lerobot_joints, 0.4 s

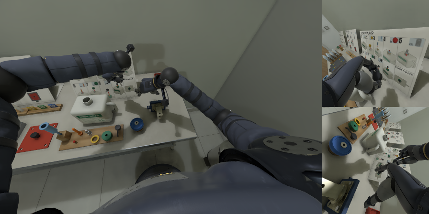R joints 38 26 -39 112 43 -76 -33, 542 -64 952, 44 -11 -89, 24 97 0, 96, tips 15 -9 124, 24 102 125, 6 102 125, -10 40 66, -21 39 60. L joints 97 15 -106 83 57 -91 129, 649 86 1002, 23 -5 -97, -58 -81 -10, 24, tips 15 -27 124, 24 -66 125, 6 -66 125, -10 -43 56, -22 -41 51. Torso joints 715. Base. Head -16 55. Camera 120 -20 1416, 55 -16 -82, -27 -96 0
{"right_j1.pos": 37.9, "right_j2.pos": 25.9, "right_j3.pos": -39.2, "right_j4.pos": 112.3, "right_j5.pos": 43.3, "right_j6.pos": -76.3, "right_j7.pos": -32.6, "right_grip.pos": 100, "right_thumb_x.pos": 14.8, "right_thumb_y.pos": -8.8, "right_thumb_z.pos": 124.0, "right_index_x.pos": 23.7, "right_index_y.pos": 102.4, "right_index_z.pos": 125.3, "right_middle_x.pos": 6.3, "right_middle_y.pos": 102.4, "right_middle_z.pos": 125.3, "right_ring_x.pos": -9.7, "right_ring_y.pos": 40.1, "right_ring_z.pos": 65.9, "right_little_x.pos": -21.4, "right_little_y.pos": 38.7, "right_little_z.pos": 59.5, "left_j1.pos": 96.9, "left_j2.pos": 14.8, "left_j3.pos": -106.5, "left_j4.pos": 83.3, "left_j5.pos": 56.6, "left_j6.pos": -90.9, "left_j7.pos": 129.3, "left_grip.pos": 25, "left_thumb_x.pos": 15.2, "left_thumb_y.pos": -27.2, "left_thumb_z.pos": 123.6, "left_index_x.pos": 23.8, "left_index_y.pos": -66.1, "left_index_z.pos": 125.4, "left_middle_x.pos": 6.3, "left_middle_y.pos": -65.8, "left_middle_z.pos": 125.3, "left_ring_x.pos": -9.7, "left_ring_y.pos": -42.9, "left_ring_z.pos": 56.1, "left_little_x.pos": -21.7, "left_little_y.pos": -41.4, "left_little_z.pos": 51.0, "t1.pos": 715.2, "forward.pos": 0.0, "left.pos": 0.0, "turn_left.pos": 0.0, "pan.pos": -15.8, "tilt.pos": 55.1}

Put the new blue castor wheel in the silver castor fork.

{"right_j1.pos": 34.7, "right_j2.pos": 23.1, "right_j3.pos": -45.1, "right_j4.pos": 122.6, "right_j5.pos": 39.3, "right_j6.pos": -80.4, "right_j7.pos": -27.5, "right_grip.pos": 100, "right_thumb_x.pos": 14.9, "right_thumb_y.pos": -9.7, "right_thumb_z.pos": 124.2, "right_index_x.pos": 23.6, "right_index_y.pos": 102.4, "right_index_z.pos": 125.3, "right_middle_x.pos": 6.3, "right_middle_y.pos": 102.6, "right_middle_z.pos": 125.3, "right_ring_x.pos": -9.8, "right_ring_y.pos": 40.1, "right_ring_z.pos": 65.6, "right_little_x.pos": -21.2, "right_little_y.pos": 38.7, "right_little_z.pos": 59.6, "left_j1.pos": 96.9, "left_j2.pos": 14.8, "left_j3.pos": -106.5, "left_j4.pos": 83.3, "left_j5.pos": 56.6, "left_j6.pos": -90.9, "left_j7.pos": 129.3, "left_grip.pos": 9, "left_thumb_x.pos": 17.2, "left_thumb_y.pos": -43.3, "left_thumb_z.pos": 118.7, "left_index_x.pos": 23.0, "left_index_y.pos": -57.1, "left_index_z.pos": 123.0, "left_middle_x.pos": 6.2, "left_middle_y.pos": -59.1, "left_middle_z.pos": 123.0, "left_ring_x.pos": -9.9, "left_ring_y.pos": -43.1, "left_ring_z.pos": 56.1, "left_little_x.pos": -21.0, "left_little_y.pos": -40.6, "left_little_z.pos": 51.7, "t1.pos": 715.2, "forward.pos": 0.1, "left.pos": 0.0, "turn_left.pos": 0.0, "pan.pos": -15.8, "tilt.pos": 55.0}
